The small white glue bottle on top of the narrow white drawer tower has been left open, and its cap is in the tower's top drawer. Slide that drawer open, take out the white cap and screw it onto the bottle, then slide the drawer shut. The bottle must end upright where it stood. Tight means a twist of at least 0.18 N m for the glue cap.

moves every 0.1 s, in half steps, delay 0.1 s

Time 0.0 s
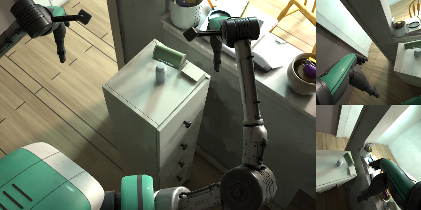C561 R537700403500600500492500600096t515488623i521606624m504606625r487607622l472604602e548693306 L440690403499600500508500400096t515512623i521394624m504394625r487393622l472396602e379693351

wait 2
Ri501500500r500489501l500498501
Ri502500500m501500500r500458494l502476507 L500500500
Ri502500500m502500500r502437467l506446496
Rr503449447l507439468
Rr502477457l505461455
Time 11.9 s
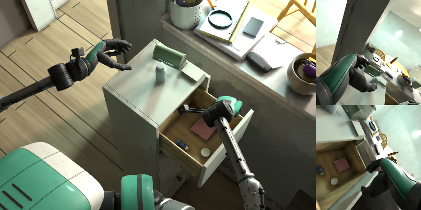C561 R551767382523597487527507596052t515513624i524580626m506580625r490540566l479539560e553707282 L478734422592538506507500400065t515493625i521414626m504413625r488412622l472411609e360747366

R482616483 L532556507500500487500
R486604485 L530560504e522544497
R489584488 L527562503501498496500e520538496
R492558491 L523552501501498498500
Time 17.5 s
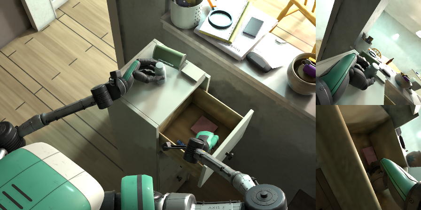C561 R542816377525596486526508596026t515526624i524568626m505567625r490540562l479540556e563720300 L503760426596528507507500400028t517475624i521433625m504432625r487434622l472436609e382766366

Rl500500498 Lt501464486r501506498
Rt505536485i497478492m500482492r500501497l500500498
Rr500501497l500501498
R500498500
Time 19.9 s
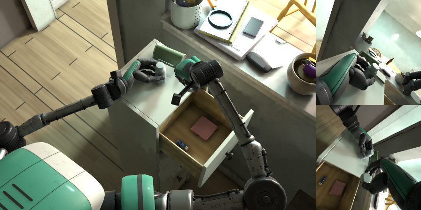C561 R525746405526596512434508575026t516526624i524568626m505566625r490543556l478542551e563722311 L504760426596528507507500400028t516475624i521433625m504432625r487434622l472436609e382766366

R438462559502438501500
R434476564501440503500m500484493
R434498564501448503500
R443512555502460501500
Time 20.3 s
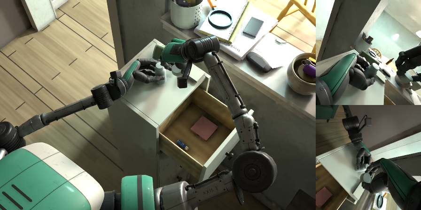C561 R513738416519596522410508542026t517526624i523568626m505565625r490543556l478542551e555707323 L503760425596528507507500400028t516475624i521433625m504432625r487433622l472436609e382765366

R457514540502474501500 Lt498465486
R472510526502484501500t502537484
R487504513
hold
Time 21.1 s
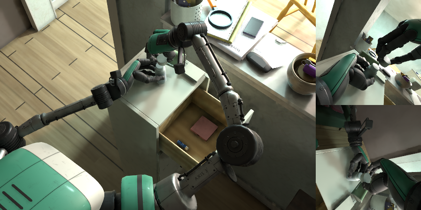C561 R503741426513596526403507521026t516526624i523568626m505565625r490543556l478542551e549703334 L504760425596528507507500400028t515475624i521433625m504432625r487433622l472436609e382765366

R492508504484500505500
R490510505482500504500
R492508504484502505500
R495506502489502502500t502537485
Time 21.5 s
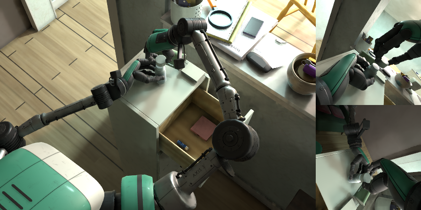C561 R502742426510598517402506521026t516526624i523568626m505565625r490543556l478542551e546703338 L504760425596528507507500400028t515475624i521433625m504432625r487433622l472436609e382765366

R497502501493500502500
hold
R500500500
hold
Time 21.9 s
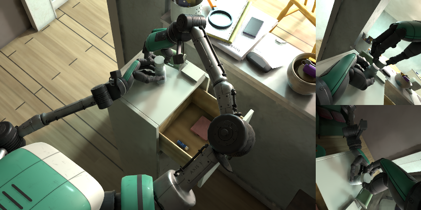C561 R501743426509599511402506521026t516526624i523568626m505565625r490543556l478542551e544703340 L503760425596528507507500400028t515475624i521433625m504432625r487433622l472436609e382765366

hold
R502502501
R502506501
R502510501
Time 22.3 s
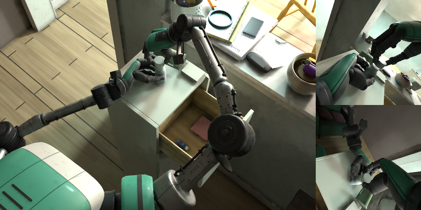C561 R501743426509599511402506521026t515526624i523568626m505565625r490543556l478542551e544703340 L503760425596528507507500400028t515475624i521433625m504432625r487433622l472436609e382765366

R500510500t502537485m501484494
R501510498
R501510498
R500510500
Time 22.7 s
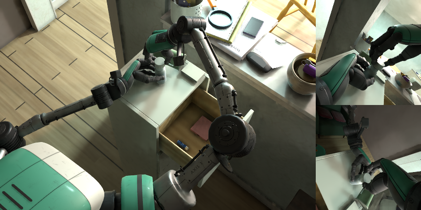C561 R501745426509599511402506521026t514526624i523568626m506566625r490543556l478542551e545704340 L503760426596528507507500400028t515475624i521433625m504432625r487433622l472436609e382765366

R500510500
R500510500 Lr501507497
R500510500
R502510501
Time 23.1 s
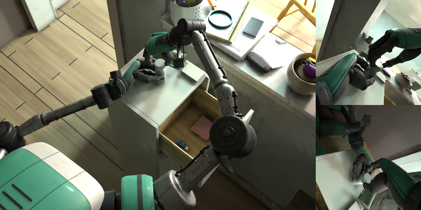C561 R501747426509599511402506521026t513526624i524567625m507567626r490543556l478542551e545704340 L503760426596528507507500400028t515475624i521433625m504432625r487433622l472436609e382765366

R502510501
R500500500t506537485m499482492
hold
hold
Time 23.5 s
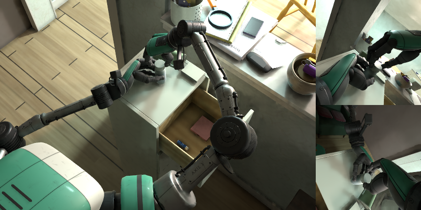C561 R501748426508599511402506521026t513526624i524567625m507566626r490543556l478542551e546705340 L503760425596528507507500400028t515475624i521433625m504432625r488433621l472436609e382765366

hold
hold
Lr501506498
R500500500500502500500
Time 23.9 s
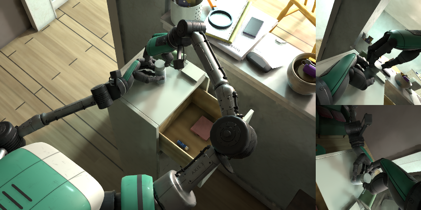C561 R501748426508599511402506520026t514526624i524567625m506566625r490543556l478542551e546705340 L503760425596528507507500400028t515475624i521433625m504432625r488433621l472436609e382765366

R502500501500518500500
R502500501501538498500t506537485
R500500500503562497500
R500500500503578497500
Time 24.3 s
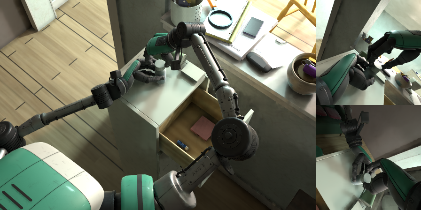C561 R501748426510599510406506532026t514526624i524567625m506566625r490543556l478542551e547704338 L504760426596528507507500400028t515475624i521433625m504432625r488433621l472436609e382765366

R498500499505588498500e478440452
R500500500505590498500e467438461
R500498500505590498500e463450477
R499498502503590497500e466464495
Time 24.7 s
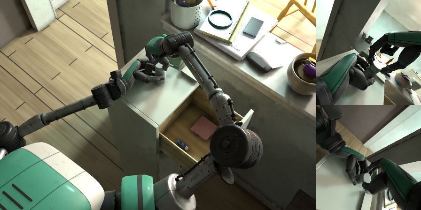C561 R502749426516599504439506579026t515526624i524567625m506566625r490543556l478542551e543694329 L504760425596528507507500400028t515475624i521433625m504432625r488433621l472436609e382765366

R497498501503590497500e464472511
R497498501505590498500e466482524
R497498501506590496500e468494538
R497498501506592496500e467504552
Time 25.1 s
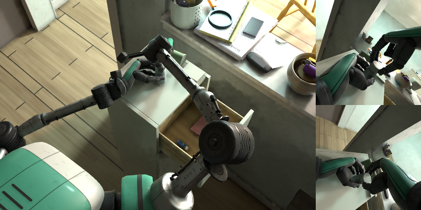C561 R502749426518598496496505600026t515526624i524567625m506566625r490543556l478542551e537689330 L504760425596528507507500400028t515475624i521433625m504432625r488433621l472436609e382765366

R499498502503592497500e466512562
R499498502503590497500e467522567
R500500500503590497500e467532571
R500500500505588498500e467538571
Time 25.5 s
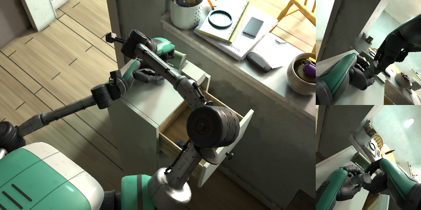C561 R502749426515598488556502583026t515526624i524567625m506566625r490543556l478542551e531691342 L503760426596528507507500400028t515475624i521433625m504432625r488432621l472436609e382765366

R500498500503576497500e467532559
R501500498501560498500e476530547 L500500500
R501500498501534498500t506537485
R501498498500514500500 Lt501465486r500506498
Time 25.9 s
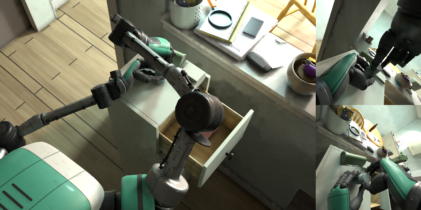C561 R501749426509598483591499543026t515526624i524567625m506566625r490543556l478542551e525698354 L503760426596528507507500400028t515475624i521433625m504432625r488432621l472436609e382765366

hold
hold
hold
Rt502522493i498487496m500491496
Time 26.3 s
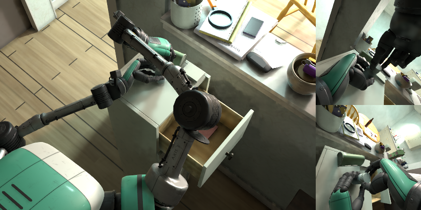C561 R502749425508598483593499537026t516526625i524567625m506566625r490543556l478542551e524699355 L503760426596528507507500400028t515475624i521433625m504432625r488432621l472436609e382765366

Rt500502500i500499500m500499500
Rt500499500i500501500m500501500
Rt500499500i500501500m500501500
Rt500499500i500502500m500502500
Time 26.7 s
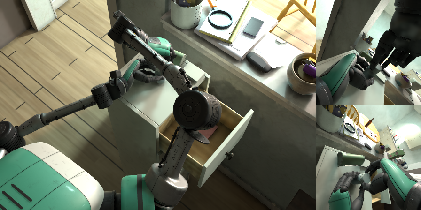C561 R501749425508598483593499537029t516523625i524569626m506567626r490543556l478542551e524698355 L503760426596528507507500400028t515475624i521433625m504432625r488432621l472436609e382765366

Rt500498500i500502500m500502500
Rt500493499i499508499m500508499r500498502l500499501
Rt499493499i499508499m500509499r500498506l501498505
Rt499495500i500505500m500506500r500500505l500499503
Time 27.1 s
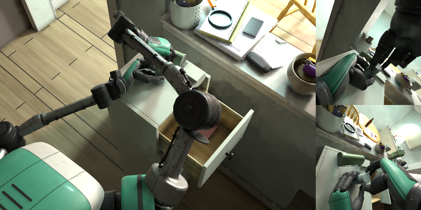C561 R502749425508598483593499537036t516521625i524573626m506571625r490542556l478542552e524698355 L503760426596528507507500400028t515475624i521433625m504432625r488432621l472436609e382765366

Rt499499500i501500500r500500503l500499502
Ri500499500r500500502l501498503
Ri500499500
Rr500500502
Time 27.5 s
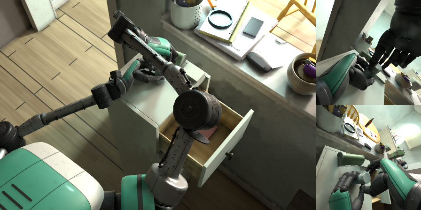C561 R501749425508598483593499537045t515516624i524577625m506577625r490541562l478539556e524698355 L503760426596528507507500400028t515475624i521433625m504432625r488432621l472436609e382765366

Rr500500502l500500502
R500500500500490500500r500500502
R498500499501468504500r500500502l500501501 Lt502465486
R498500499502440507500e558512467
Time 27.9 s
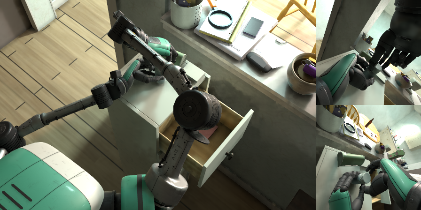C561 R501749426508598483592499539045t515517624i524577625m506577625r490541564l478538559e525698355 L503760426596528507507500400028t515475624i521433625m504432625r488432621l472436609e382765366

R501498498502414511500
R503500499502398513500
R503500499501392515500
R503502499502390513500
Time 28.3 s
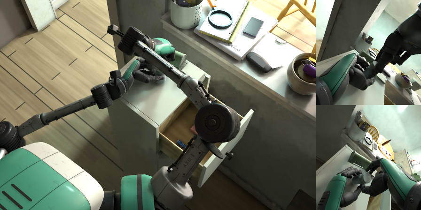C561 R501749426509599489559504581045t515517624i524577625m506577625r490541565l478539559e539702346 L503760426596528507507500400028t515475624i521433625m504432625r488432621l472436609e382765366

R500500500504390514500
R500500500502390513500e553566468
R500500500496392511500
R502502501496392507500
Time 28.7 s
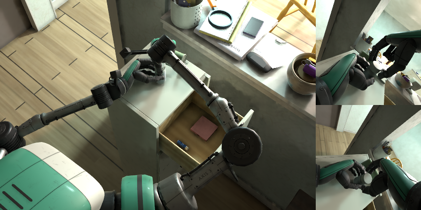C561 R501749426506600496486505599045t515517624i524577625m506577625r490541565l478539559e553714337 L503760426596528507507500400028t515475624i521433625m504432625r488432621l472436609e382765366

R500500500496390507500
R500502500494390506500
R500500500494390504500
R498500499494400504500
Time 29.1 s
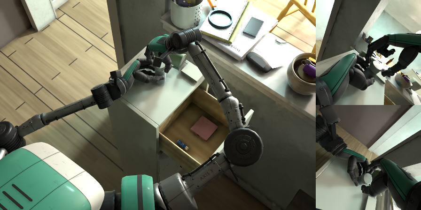C561 R501749426505600497422506562045t515517624i524577625m506577625r490541565l478539559e553718340 L503760426596528507507500400028t515475624i521433625m504432625r488432621l472436609e382765366

R498498499496422505500
R498500499497448503500
R498500499497476501500
hold
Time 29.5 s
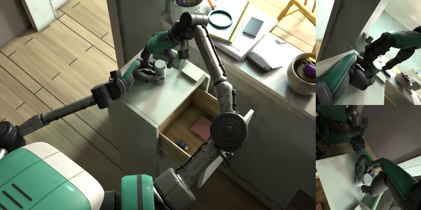C561 R501749426504600497401504511045t515517624i524577625m506577625r490541565l478539559e545718350 L503760426596528507507500400028t515475624i521433625m504432625r488433621l472436609e382765366

hold
R500500500500500500500
hold
R500498500
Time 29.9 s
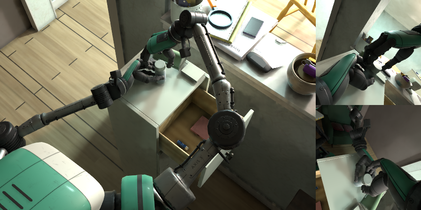C561 R501749426504600497400504507045t515517624i524577625m506577625r490541565l478539559e544718351 L503760426596528507507500400028t515475624i521433625m504432625r488433621l472436609e382765366

Rt500502500i500498500m500498500
Rt500505500i500495500m500495500
Rm500495500
R500500500t500504500i500495500m500495500
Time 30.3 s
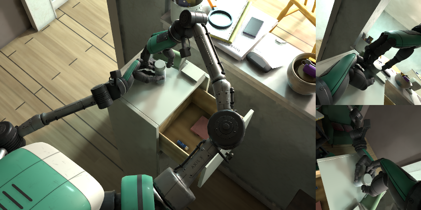C561 R501749426504600497400504507041t515518624i524575625m506575625r490541565l478539559e544718351 L503760426596528507507500400028t515475624i521433625m504432625r488433621l472436609e382765366

Rt500504500i500495500m500495500
Ri500495500m500495500
Rt500499500i500495500m500495500
Ri500495500m500499500
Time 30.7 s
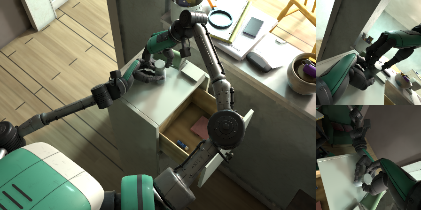C561 R501749426504600497400504507031t515522624i524568625m506568625r490541565l478539559e544718351 L503760426596528507507500400028t515475624i521433625m504432625r488433621l472436609e382765366

Ri500495500
Rt500508499i500498499m500496499
Rt502523494i498492497m499489496r500500498l501501498
Rt502527492i498490496m499487495r500500497
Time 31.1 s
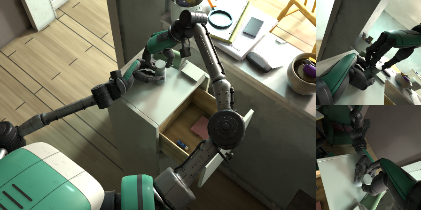C561 R501749426504600497400504507030t515521624i524565626m506567625r490541565l478539559e544718351 L504760426596528507507500400028t515475624i521433625m504432625r488433621l472436609e382765366

R500500500500502500500t502527492i498488496l501500497
R500500500501516498500t503527491i498486495m500486494r500500497l500500498
R500500500503536499500i498486496r500500497l500500498
R502500501503560499500i498487496l500500498
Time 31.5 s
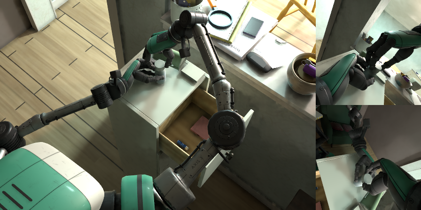C561 R501749426504600497401505511026t515524624i524565625m506566625r490541562l479539556e545718350 L503760426596528507507500400028t515475624i521433625m504432625r488433621l472436609e382765366

R502498501503576497500r500501497l501501498
R502498501505584498500
R500498500505586498500t503529490i498485495m500485493r500501497l500501498
R500498500505586498500t503532488i498483494m499483492l500500498
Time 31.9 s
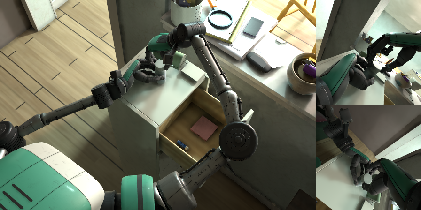C561 R501749426505600496417506556026t515524624i524565625m506566625r490541559l479540554e552717341 L504760426596528507507500400028t515475624i521433625m504432625r488433621l472436609e382765366

R500498500505586498500t503536486i497482494m499481492r500501498l500501498
R500498500505586498500t504538485i497481493m499481491e501482484
R500498500505586498500r500501499l500501499
R500498500503586497500i497481493 Lt502465486m500511496r500505499
